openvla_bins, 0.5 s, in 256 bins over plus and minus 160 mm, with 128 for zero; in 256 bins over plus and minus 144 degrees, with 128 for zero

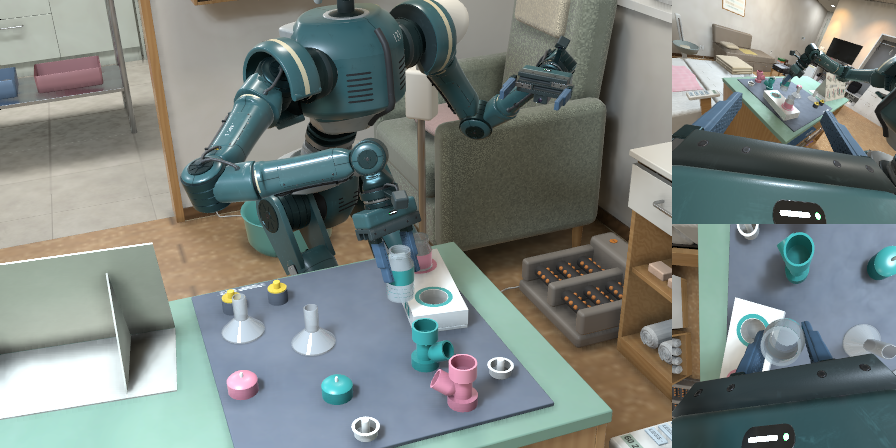R 115 82 1495, 27 95 14, -81 30 -50, 48. L 417 -269 1815, -49 49 -72, -87 -26 42, 110. Base. Camera 1673, -6 -89 -46

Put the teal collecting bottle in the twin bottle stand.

149 126 150 128 126 127 89 128 128 128 128 128 128 255 128 128 128
